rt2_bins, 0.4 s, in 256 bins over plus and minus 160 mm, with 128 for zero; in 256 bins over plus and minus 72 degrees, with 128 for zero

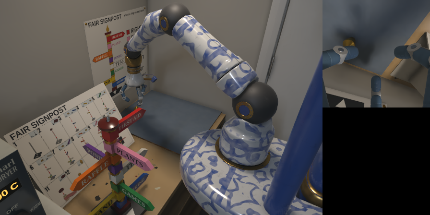R 600 -178 133, -2 2 -100, 4 100 2, 60, tips 0 -38 139, 33 19 140, -33 19 139. Base. Camera -7 576 715, 44 -72 -54, -85 -53 1

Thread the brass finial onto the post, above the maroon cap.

0 158 91 96 127 127 132 148 128 128 128 128 128 128 128 128 128 128 128 128
